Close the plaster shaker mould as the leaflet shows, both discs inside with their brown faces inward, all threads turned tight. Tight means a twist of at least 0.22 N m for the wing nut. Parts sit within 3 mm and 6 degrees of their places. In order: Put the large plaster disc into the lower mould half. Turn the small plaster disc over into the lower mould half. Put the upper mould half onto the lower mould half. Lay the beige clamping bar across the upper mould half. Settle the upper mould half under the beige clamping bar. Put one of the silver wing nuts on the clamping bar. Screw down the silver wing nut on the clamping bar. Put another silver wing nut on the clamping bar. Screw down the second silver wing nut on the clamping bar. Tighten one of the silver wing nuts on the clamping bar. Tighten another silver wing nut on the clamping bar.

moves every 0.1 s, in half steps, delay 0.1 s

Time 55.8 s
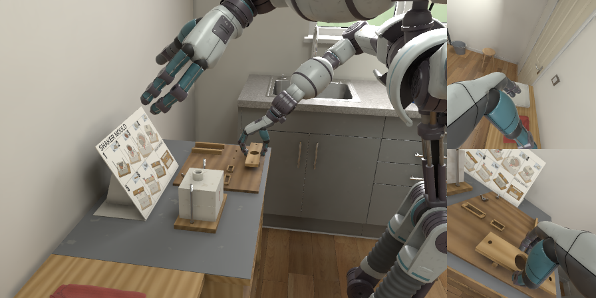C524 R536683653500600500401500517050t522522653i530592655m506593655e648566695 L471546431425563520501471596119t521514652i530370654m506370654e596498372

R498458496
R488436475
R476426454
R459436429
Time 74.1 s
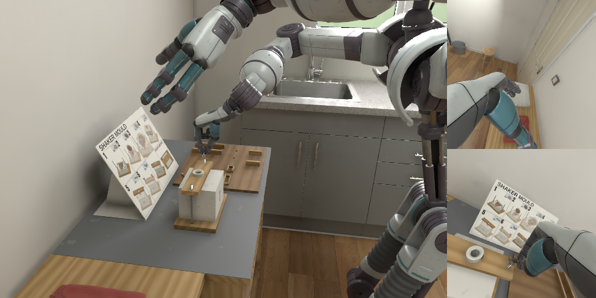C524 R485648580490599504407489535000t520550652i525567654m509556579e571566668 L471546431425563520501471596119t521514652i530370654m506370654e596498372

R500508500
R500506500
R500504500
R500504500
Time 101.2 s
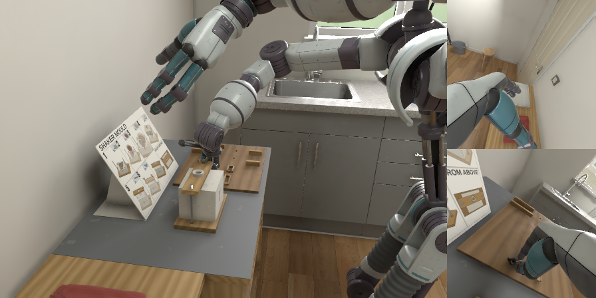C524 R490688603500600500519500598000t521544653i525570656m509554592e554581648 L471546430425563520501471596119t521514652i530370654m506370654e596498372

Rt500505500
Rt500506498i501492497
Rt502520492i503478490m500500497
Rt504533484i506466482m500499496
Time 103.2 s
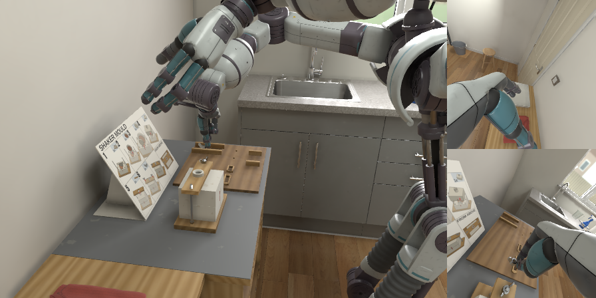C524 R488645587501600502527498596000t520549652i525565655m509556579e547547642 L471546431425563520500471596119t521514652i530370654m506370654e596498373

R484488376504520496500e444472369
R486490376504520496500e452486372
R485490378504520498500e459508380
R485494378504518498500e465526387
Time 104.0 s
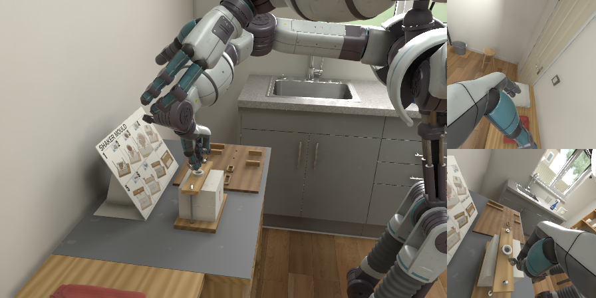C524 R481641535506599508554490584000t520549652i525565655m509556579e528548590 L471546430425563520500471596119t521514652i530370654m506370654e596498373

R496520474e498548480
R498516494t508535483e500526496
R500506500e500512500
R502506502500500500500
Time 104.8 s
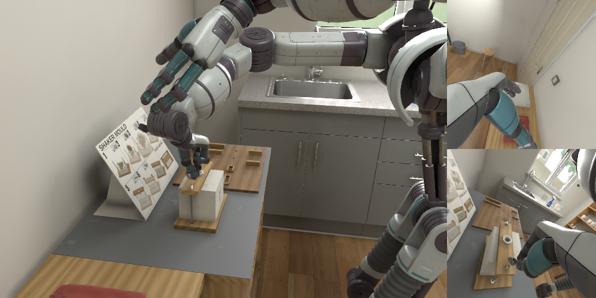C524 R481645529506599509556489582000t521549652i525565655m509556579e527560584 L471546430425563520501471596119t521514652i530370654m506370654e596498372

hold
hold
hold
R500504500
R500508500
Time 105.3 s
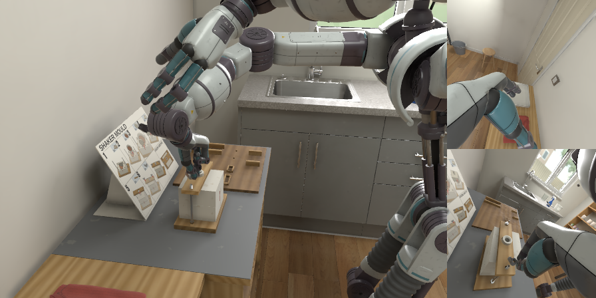C524 R481645529506599509556489582000t521549652i525565655m509556579e527560584 L471546431425563520501471596119t521514652i530370654m506370654e596498372

R500510500
R498510500
R498510500
R500510498
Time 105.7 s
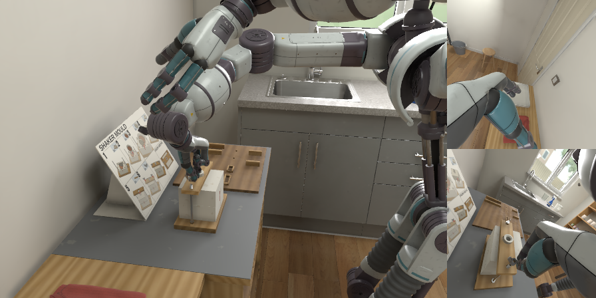C524 R480647529506599509556489582000t521549652i525565655m509556579e527561583 L471546431425563520501471596119t521514652i530370654m506370654e596498372

R502510498e500514500
R500510500e500516500
R500510502t509535483
R500506500
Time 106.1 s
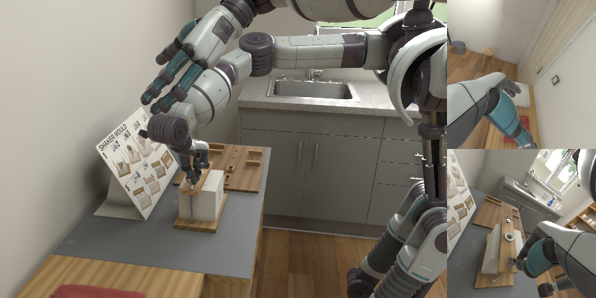C524 R481649528506599509556489582000t521549652i525565655m509556579e527564583 L471546430425563520501471596119t521514652i530370654m506370654e596498372

R500504500
R500502500
R500502500
R500504500
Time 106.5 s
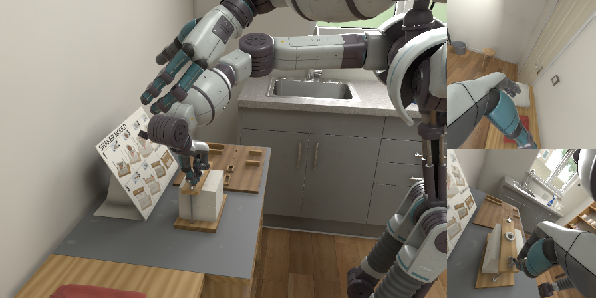C524 R481650529506599509556489582000t521549652i525565655m509556579e528564583 L471546430425563520501471596119t521514652i530370654m506370654e596498372

R500504500
R500504500
R500504500
R500506500
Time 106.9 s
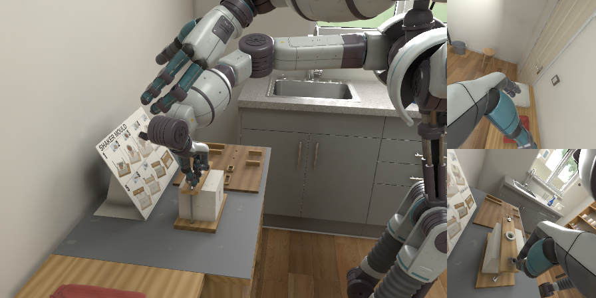C524 R481651529506599509556489582000t521549652i525565655m509556579e528565583 L471546431425563520501471596119t521514652i530370654m506370654e596498372

R500510500e500514500
R500510500e500514500
Re500508500
R500500500 L500500500
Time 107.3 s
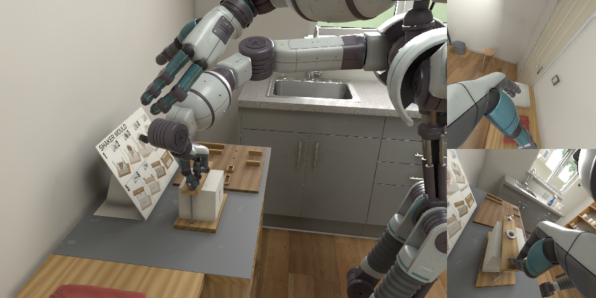C524 R481652528507599509556489582000t521548652i525565655m509556579e528567583 L471546430425563520501471596119t521514652i530370654m506370654e596498372

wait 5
Rt508530486i506469484
R500500502t503513496i502486495
Rt500499500i499500500
Ri500501500
hold
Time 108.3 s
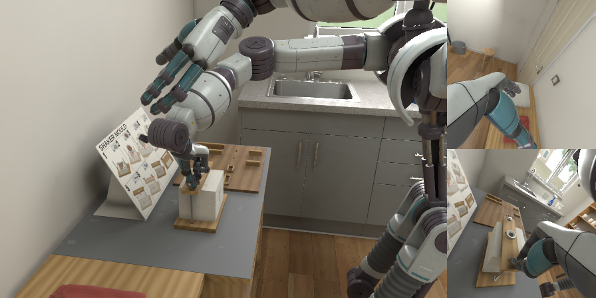C524 R481652528506599509556489582000t521547653i525566655m509556579e528567583 L471546430425563520501471596119t521514652i530370654m506370654e596498372

Rt501500499i500501499
Rt501499500i500502500
Rt501495500i499508500m500499503
Rt501490500i498511500m500500502
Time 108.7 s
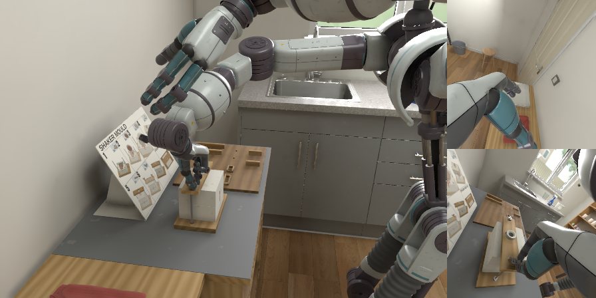C524 R481653529506599509556489582000t520545652i525568655m509556579e528567583 L471546430425563520501471596119t521514652i530370654m506370654e596498372

Rt500488500i498512500m500499508
Rt500489501i498511500m500499505
Rt500490501i499510500
Rt500495500i499507500m500500503
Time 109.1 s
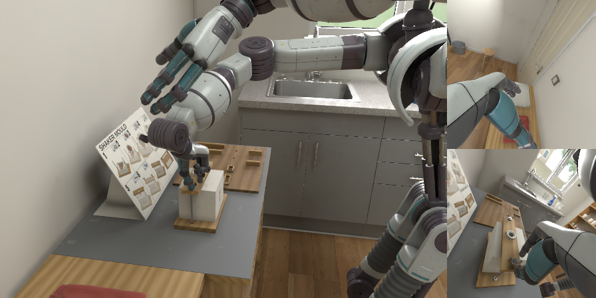C524 R481653529506599509556489582015t521533653i523581655m509554586e528567583 L471546431425563520501471596119t521514652i530370654m506370654e596498372

hold
Rm500500503
Rm500500503
hold
R494500494498500504500m500500503
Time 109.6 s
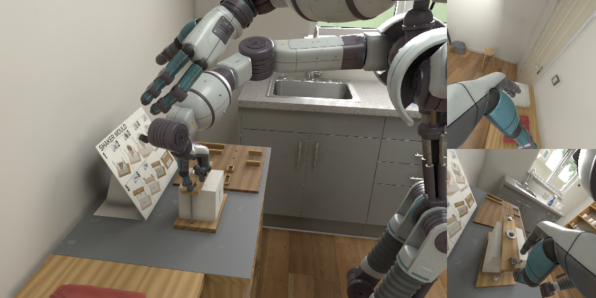C524 R481653529506599509556489582023t521528653i522588655m509554590e528567583 L471546431425563520501471596119t521514652i530370654m506370654e596498372

R487500487491500507500e501508508
R485498487487500509500e501514516
R487500489489500507500e503516516
R493500483494500506500e500512502
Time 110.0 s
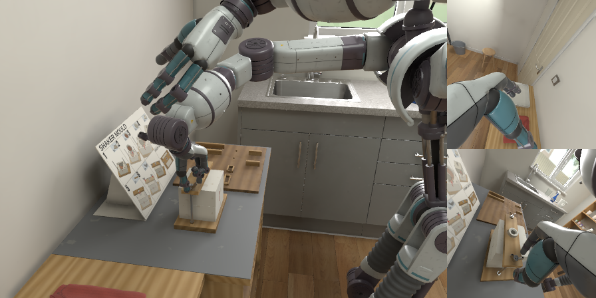C524 R478652526502600503557496582023t521528653i522588655m509554593e528568585 L471546430425563520501471596119t521514652i530370654m506370654e596498372

R500502476
R496500470
R487500465
R474500472
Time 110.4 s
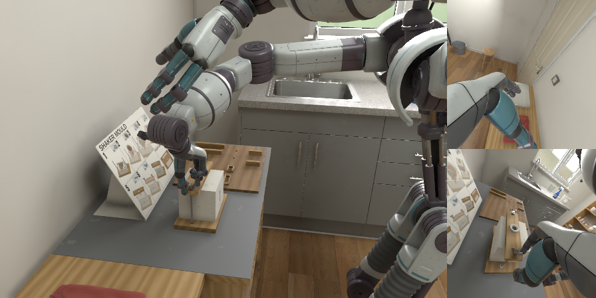C524 R477653522500600501557500582024t521528653i522591655m509554593e528570582 L471546431425563520501471596119t521514652i530370654m506370654e596498373

R465500485i500496499
R462500503
R465500517i500495499
R475500532i500496500
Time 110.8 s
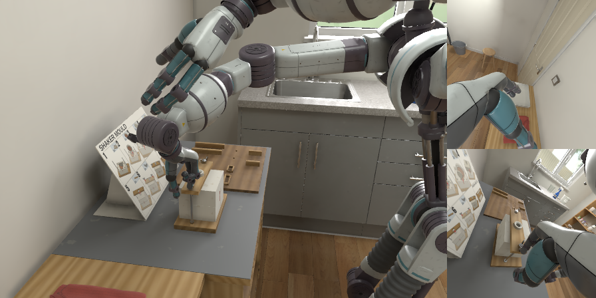C524 R471652518500600501557499582024t521528653i522589655m509554593e528571574 L471546430425563520500471596119t521514652i530370654m506370654e596498372

R487502539i500498500
R503502540
R519502536i499502500
R530502524i499504501
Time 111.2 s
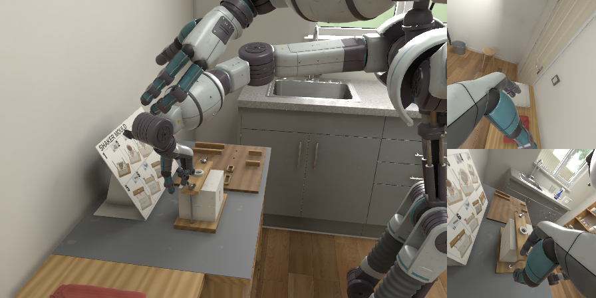C524 R468653525500600501557500582021t521528653i523584654m509554593e528570579 L471546430425563520501471596119t521514652i530370654m506370654e596498372

R537502509i499505501
R539500493i499505501
R534500479i499505500
R523500468
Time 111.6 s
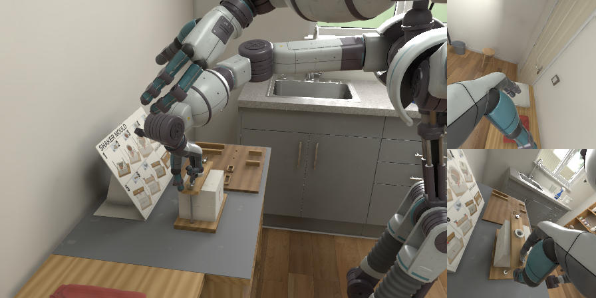C524 R475653528499600501556500583022t521528653i522586655m509554593e528570587 L470546431425563520501471596119t521514652i530370654m506370654e596498372

R509500461
R493500461
R481500466i500498500
R470500480i500497500
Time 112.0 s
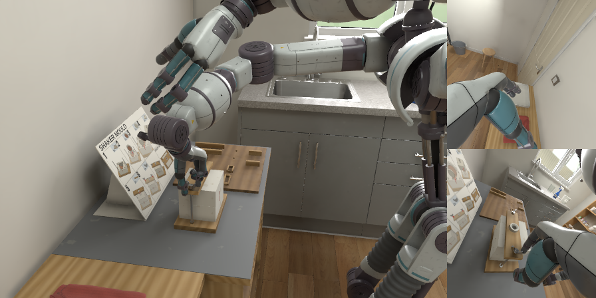C524 R477653521500600501556500583025t521528653i522592655m509554593e528571582 L471546431425563520501471596119t521514652i530370654m506370654e596498372

R463500491i500495500
R461502509i501494499
R466502521i501493499
R479502534
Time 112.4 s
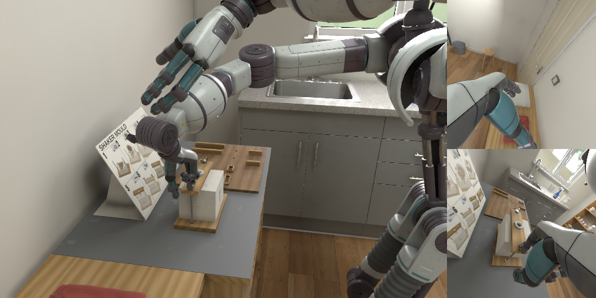C524 R470653518500600501557499582024t521528653i522590655m509554593e528571574 L471546430425563520500471596119t521514652i530370654m506370654e596498372

R493502542i500498500
R509502541
R523500534i499502501e502504552
R532500521i499504501e504510548
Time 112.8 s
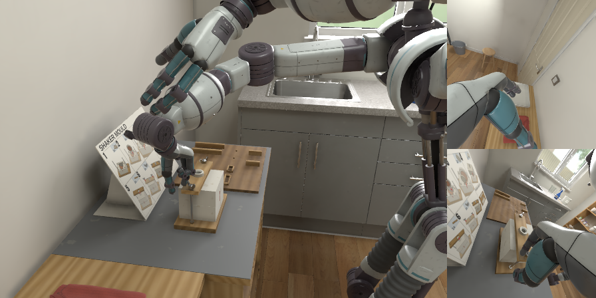C524 R468653526500600501557500582021t521528653i523583654m509554593e528570579 L470546430425563520501471596119t521514652i530370654m506370654e596498372

R538502507i499505501
R537502489i499505500e503516518
R532500476i499505500e502520502
R519502463i499504500
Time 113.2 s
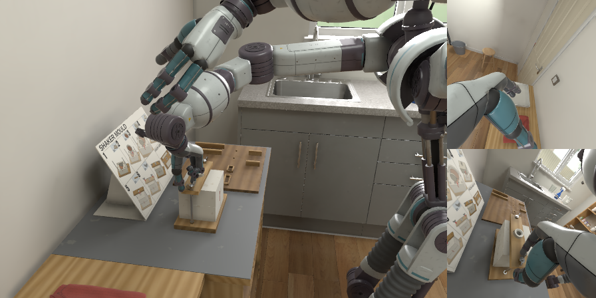C524 R475653528499600501556500583022t521528653i522586655m509554593e529573588 L471546431425563520501471596119t521514652i530370654m506370654e596498372

R503500460
R489500463
R476500468i500498500
R467500481i500496500
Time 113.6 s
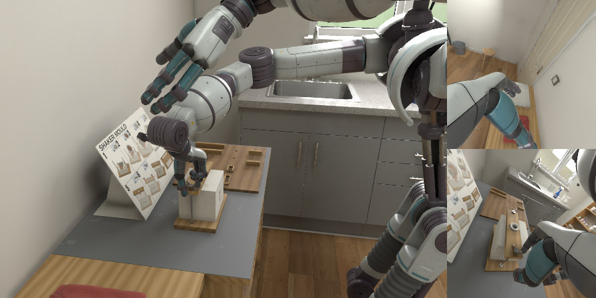C524 R477653521500600501557500582025t521528653i522593655m509554593e528574582 L471546431425563520501471596119t521514652i530370654m506370654e596498373

R462502497
R463502515i501494499
R470500526i501494499
R481500537
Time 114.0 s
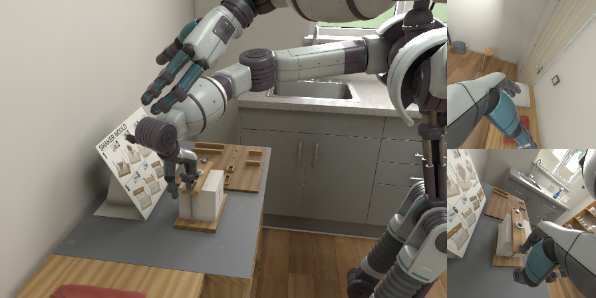C524 R470653519500600501557499582024t521528653i522590655m509554593e528574574 L471546430425563520500471596119t521514652i530370654m506370654e596498372

R497502542i500499500
R513502539
R526502530i499502501
R535500515i499504501
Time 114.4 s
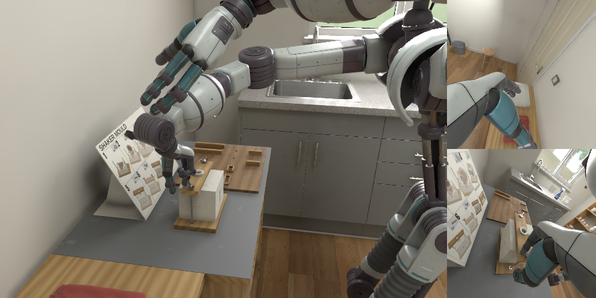C524 R468653527500600501557500582021t521528653i523584654m509554593e528574581 L470546430425563520501471596119t521514652i530370654m506370654e596498372

R540500501i499505501
R535500485
R526502470i499504500
R513502463
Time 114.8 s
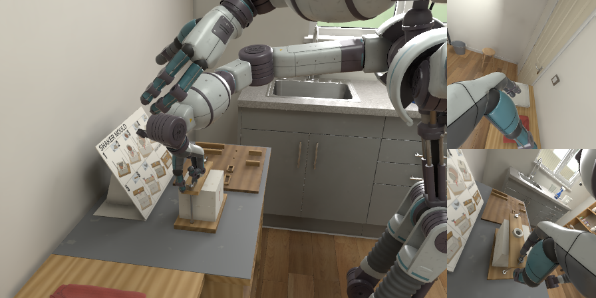C524 R476653528499600501556500583023t521528653i522587655m509554593e529574588 L471546431425563520501471596119t521514652i530370654m506370654e596498372

R501500460
R485500465
R472500474
R465500489i500496499
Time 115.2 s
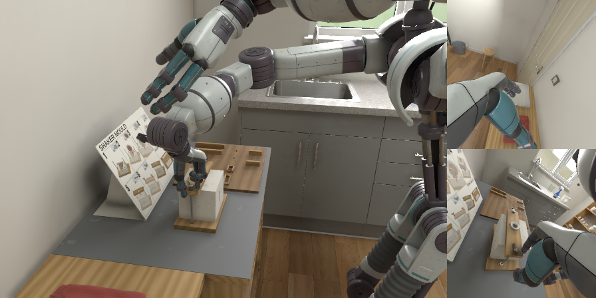C524 R476654520500600501556500583025t521528653i522592655m509554593e528575581 L471546431425563520501471596119t521514652i530370654m506370654e596498373

R462500501
R465502517i500494499
R474502530i500495500
R487502539i500497500
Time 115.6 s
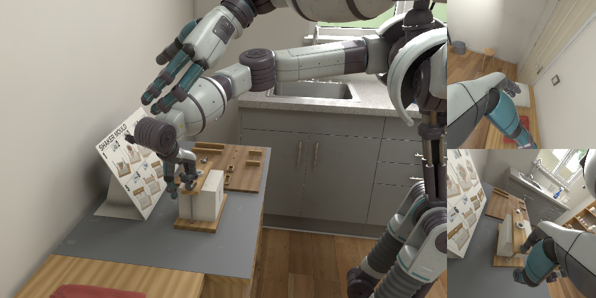C524 R469654519500600501557499582024t521528653i522589654m509554593e528574574 L471546430425563520500471596119t521514652i530370654m506370654e596498372

R501502542
R517502537
R530500528i499503500
R537500511i499504501
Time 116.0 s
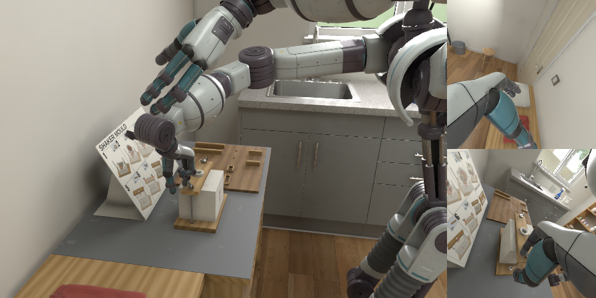C524 R469654527500600501557500582021t521528653i523584654m509554593e528574582 L470546430425563520501471596119t521514652i530370654m506370654e596498372

R539500495i499505501
R534500479i499505501
R523500468
R509500465
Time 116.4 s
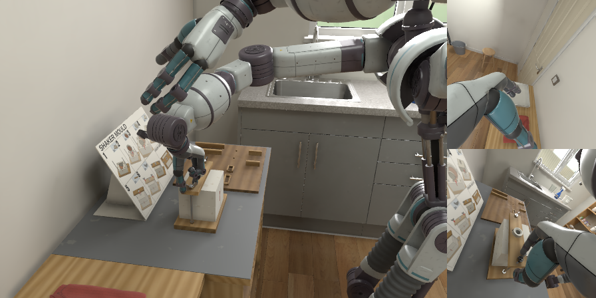C524 R476654527499600501556500583023t521528653i522588655m509554593e529574588 L471546431425563520501471596119t521514652i530370654m506370654e596498372

R498502470
R495500482
R497500492i500497499
Ri500496499
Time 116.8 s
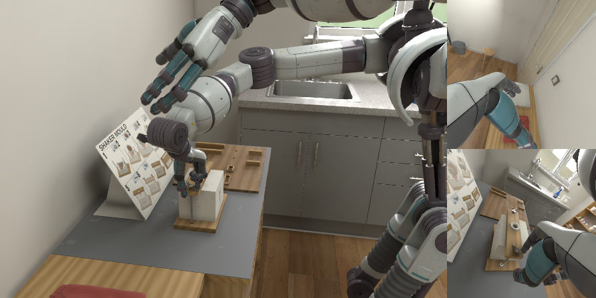C524 R477654521500600501557500583025t521528653i522592655m509554593e528575582 L471546430425563520501471596119t521514652i530370654m506370654e596498372

Ri500495499
Ri500495499
Ri500498499
R500484498500494500500t500503501i500499500
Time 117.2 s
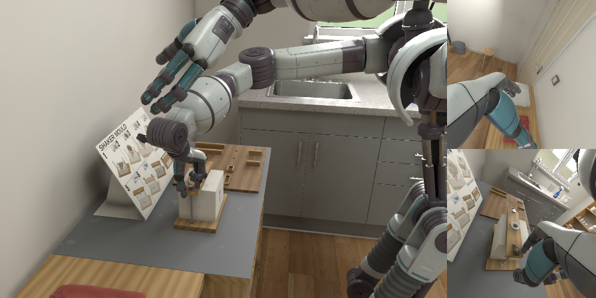C524 R477654521500600501557500582025t521528653i522591655m509554593e528575582 L471546431425563520501471596119t521514652i530370654m506370654e596498372

R500466500500486500500t500507500i500500501
R498456504500470500500t500510500i500500501
R500462506500452498500t501506499i501492499m500500499
R501474508500440500500t502517495i503478495m500500497
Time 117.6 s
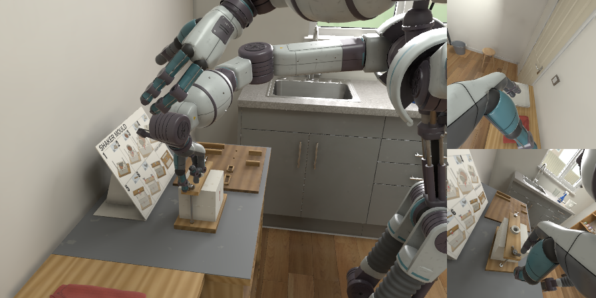C524 R477648521500600500546500589019t521534653i522592655m509554593e528570584 L471546430425563520501471596119t521514652i530370654m506370654e596498372

R501482510500434500500t500499500i500496499m499500500e501438532
R499490512500432500500t499498501i500500501e503436534
R499492510500432500500i499503502m500500502
R501500510500432500500
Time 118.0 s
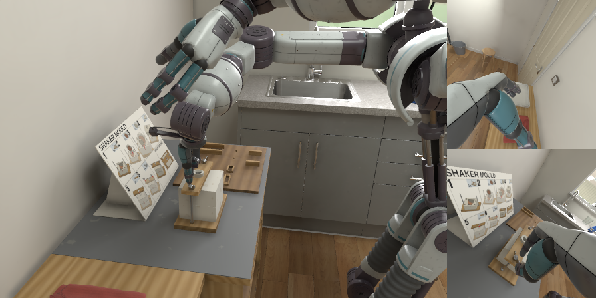C524 R477644523500600500499500600008t522539652i523582654m508554592e528557591 L471546430425563520501470596119t521514652i530370654m506370654e597498372

R501498510500432502500i500496500
R501496512500432502500t501507498i501492498m500500499
R501496512500432500500t502521494i503480494m500500496
R499498510498432500500t500499501i500500501m500500501
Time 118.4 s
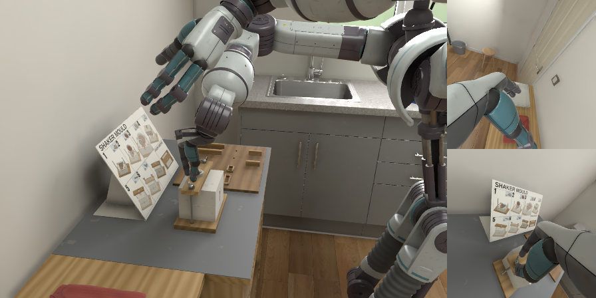C524 R477644525499600501449499586006t521540652i524577654m509554593e530549601 L471546430425563520501470596119t521514652i530370654m506370654e596498372

R499498512498432500500t500499501i500500501m500500501
R499498512498432500500t499489503i498509503m500500502
R499498512498432500500i499505501
R499502512498432500500
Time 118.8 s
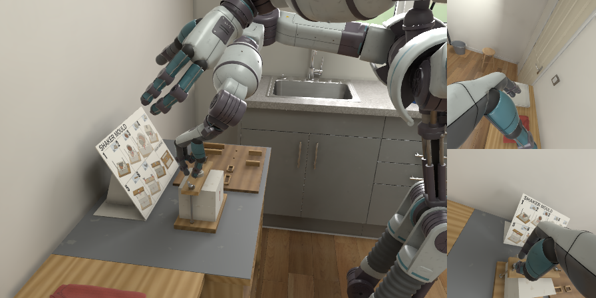C524 R477643528500600501413499550000t522543652i524573654m509554592e535543615 L471546430425563520501470596119t521514652i530370654m506370654e596498372

R499506512498432500500
R497510510496438500500
R497516508496446500500e522500548
R498522506498464500500
